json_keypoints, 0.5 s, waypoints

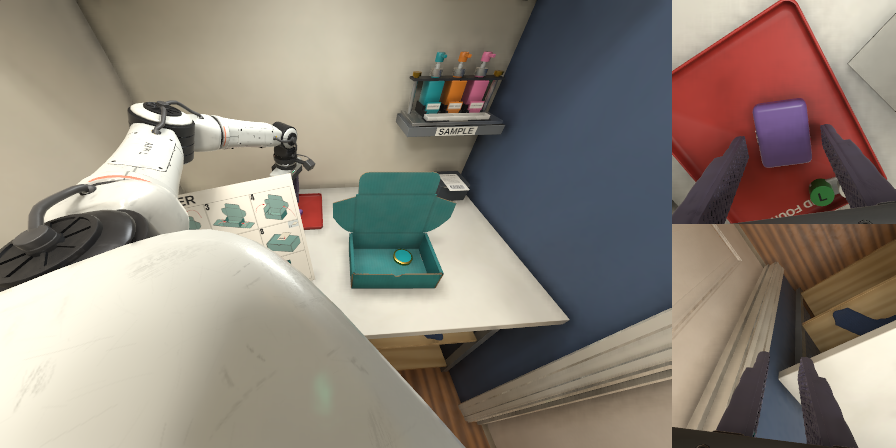R 478 -192 240, 34 8 -94, -24 97 0, 30. L 396 652 50, -4 6 -100, -85 -53 0, 74. Base. Head 50 44. Camera 122 64 559, 46 56 -69, 77 -64 0
{"right": {"points": [437.2, -201.8, 353.0, 483.8, -216.1, 240.5, 471.9, -167.9, 240.5]}, "left": {"points": [400.2, 644.6, 170.0, 355.8, 626.7, 50.4, 435.3, 676.8, 50.3]}, "base": [0.0, 0.0, 0.000], "head": [0.880, 0.759]}

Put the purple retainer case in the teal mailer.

{"right": {"points": [437.4, -202.0, 352.9, 483.9, -216.3, 240.5, 472.1, -168.1, 240.4]}, "left": {"points": [398.4, 646.0, 140.0, 355.8, 629.2, 20.3, 432.0, 677.0, 20.3]}, "base": [0.2, 0.0, -0.001], "head": [0.879, 0.759]}
